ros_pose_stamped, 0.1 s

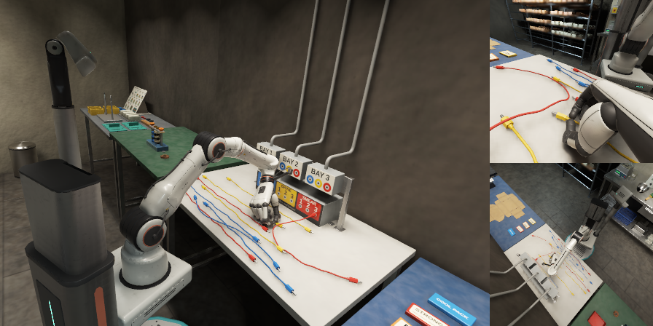R 562 -251 -2, -3 -47 -88, -100 5 0, 0, tips 26 55 154, 26 78 156, 9 62 105, -14 57 94, -30 55 84. Base. Camera -457 -654 686, 81 47 -35, 52 -85 9
pose: {position: {x: 0.5622, y: -0.2512, z: -0.0024}, orientation: {x: 0.667, y: -0.704, z: 0.167, w: 0.179}}
gripper: {position: 0.0000}
thumb: {thumb_x: 0.0256, thumb_y: 0.0548, thumb_z: 0.1541}
index: {index_x: 0.0261, index_y: 0.0779, index_z: 0.1564}
middle: {middle_x: 0.0086, middle_y: 0.0618, middle_z: 0.1052}
ring: {ring_x: -0.0138, ring_y: 0.0569, ring_z: 0.0937}
little: {little_x: -0.0302, little_y: 0.0554, little_z: 0.0842}
base: {forward: 0.0000, left: 0.0000, turn_left: 0.000}

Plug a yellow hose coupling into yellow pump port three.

pose: {position: {x: 0.5602, y: -0.2522, z: 0.0046}, orientation: {x: 0.667, y: -0.704, z: 0.164, w: 0.181}}
thumb: {thumb_x: 0.0245, thumb_y: 0.0583, thumb_z: 0.1541}
index: {index_x: 0.0255, index_y: 0.0778, index_z: 0.1565}
middle: {middle_x: 0.0084, middle_y: 0.0621, middle_z: 0.1046}
ring: {ring_x: -0.0139, ring_y: 0.0574, ring_z: 0.0937}
little: {little_x: -0.0299, little_y: 0.0554, little_z: 0.0842}
base: {forward: 0.0000, left: -0.0001, turn_left: 0.000}
